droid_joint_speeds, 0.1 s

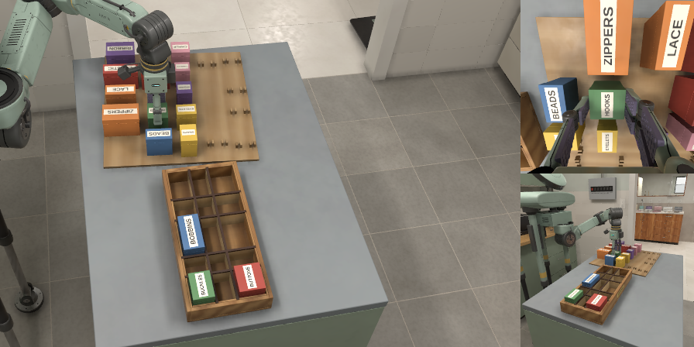R joints -76 104 68 125 -114 -99 -48, 579 65 950, 0 0 -100, 9 100 0, 53. Torso joints 607. Base. Camera 462 -1129 2136, 21 61 -76, 97 -23 8

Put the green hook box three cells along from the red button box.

[-0.01, 0.07, -0.07, -0.06, -0.09, -0.03, 0.02, 0.63, 0.004, 0.000, 0.000, 0.00]
